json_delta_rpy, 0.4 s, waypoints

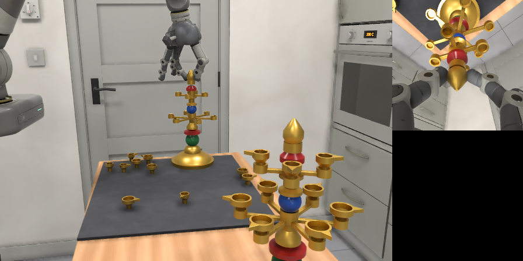R 653 142 318, 15 19 -97, -79 62 0, 23, tips 0 -25 176, 30 101 174, 0 22 178, -30 95 176. Base. Camera 616 -1077 438, 4 97 -25, 100 -5 -2

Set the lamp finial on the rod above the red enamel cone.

{"arm": {"position": {"x": 0.9, "y": 1.6, "z": -0.1}, "rotation": {"roll": -10.2, "pitch": 7.7, "yaw": -3.7}, "grip": 0.06, "thumb": {"thumb_x": 0.0, "thumb_y": 13.4, "thumb_z": -4.3}, "index": {"index_x": 0.0, "index_y": -0.4, "index_z": 0.2}, "middle": {"middle_x": 0.0, "middle_y": -19.9, "middle_z": -7.9}, "ring": {"ring_x": 0.0, "ring_y": -0.1, "ring_z": 0.1}}, "base": {"forward": 0.5, "left": 0.0, "turn_left": 0.0}}
